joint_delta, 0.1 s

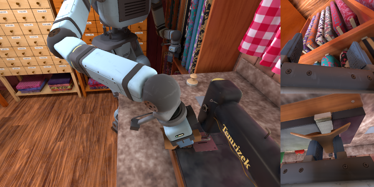R joints 62 47 -54 54 84 -73 -47, 772 -545 1047, 30 30 -91, -71 71 0, 23. L joints -4 28 -33 124 22 -104 43, 336 212 860, 0 0 -100, 0 100 0, 94. Torso joints 416. Camera 836 -800 1391, -50 59 -63, 77 64 -1

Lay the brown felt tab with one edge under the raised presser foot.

R500500500500500500500495
